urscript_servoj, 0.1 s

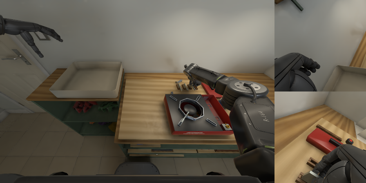R joints 82 36 -104 48 56 -73 120, 667 -436 60, 24 -1 -97, 0 -100 1, 0, tips 12 32 104, 20 45 105, 5 45 105, -8 34 48, -18 34 44. L joints 141 76 -115 95 116 -60 -15, 523 358 407, 26 -16 -95, -81 50 -31, 81, tips 13 11 103, 17 -89 104, 3 -90 105, -11 -90 102, -23 -87 86. Torso joints 747. Base. Head 0 48. Camera 133 0 566, 67 0 -74, 0 -100 0
servoj([1.4379, 0.6271, -1.8167, 0.8429, 0.9816, -1.2707, 2.0924]) # right
rq_move(253) # right
set_thumb([0.012, 0.032, 0.104]) # right
set_index([0.020, 0.045, 0.105]) # right
set_middle([0.005, 0.045, 0.105]) # right
set_ring([-0.008, 0.034, 0.048]) # right
set_little([-0.018, 0.034, 0.044]) # right
servoj([2.4609, 1.3336, -2.0152, 1.6509, 2.0310, -1.0407, -0.2555]) # left
rq_move(0) # left
set_thumb([0.013, 0.011, 0.103]) # left
set_index([0.017, -0.089, 0.104]) # left
set_middle([0.003, -0.090, 0.105]) # left
set_ring([-0.011, -0.090, 0.102]) # left
set_little([-0.023, -0.087, 0.086]) # left
set_torso([0.747])
set_base([0.000, 0.000, 0.0000])
set_head([-0.0005, 0.8362])

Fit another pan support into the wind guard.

servoj([1.5020, 0.6570, -1.8205, 0.9011, 0.9972, -1.3240, 2.0758]) # right
rq_move(255) # right
set_thumb([0.014, 0.043, 0.100]) # right
set_index([0.018, 0.038, 0.103]) # right
set_middle([0.005, 0.040, 0.103]) # right
set_little([-0.018, 0.034, 0.043]) # right
servoj([2.4602, 1.3353, -2.0159, 1.6528, 2.0300, -1.0392, -0.2555]) # left
set_thumb([0.013, 0.011, 0.104]) # left
set_index([0.017, -0.088, 0.105]) # left
set_ring([-0.011, -0.089, 0.103]) # left
set_torso([0.748])
set_base([0.000, 0.000, 0.0001])
